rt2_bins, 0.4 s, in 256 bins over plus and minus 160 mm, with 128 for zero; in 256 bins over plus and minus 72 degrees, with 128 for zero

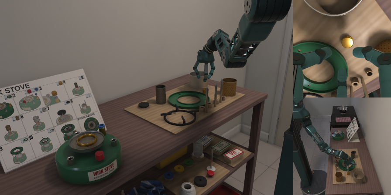R 547 -331 107, 5 0 -100, -96 -26 -5, 46, tips 0 -31 152, 27 16 153, -27 16 153. Base. Camera -282 750 557, 72 -57 -39, -64 -77 -6

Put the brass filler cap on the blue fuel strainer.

0 128 119 105 128 132 128 177 128 128 128 128 128 128 128 128 128 128 128 128
